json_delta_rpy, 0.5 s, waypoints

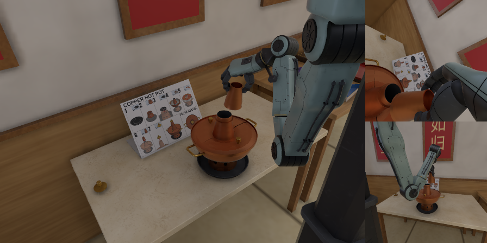R 517 -18 400, 38 -8 -92, 56 81 16, 46, tips 20 23 149, 31 88 150, 8 86 149, -13 52 67. Base. Camera -330 457 911, 79 -22 -57, -31 -95 -6

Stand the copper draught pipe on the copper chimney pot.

{"arm": {"position": {"x": -6.3, "y": 50.7, "z": -13.8}, "rotation": {"roll": 0.4, "pitch": -0.3, "yaw": 1.0}, "grip": 0.27, "thumb": {"thumb_x": 3.6, "thumb_y": 36.2, "thumb_z": -10.2}, "index": {"index_x": -1.9, "index_y": -18.2, "index_z": -4.0}, "middle": {"middle_x": -0.4, "middle_y": -15.1, "middle_z": -5.0}, "ring": {"ring_x": 0.0, "ring_y": 0.1, "ring_z": 0.0}}, "base": {"forward": -0.1, "left": 0.0, "turn_left": 0.0}}
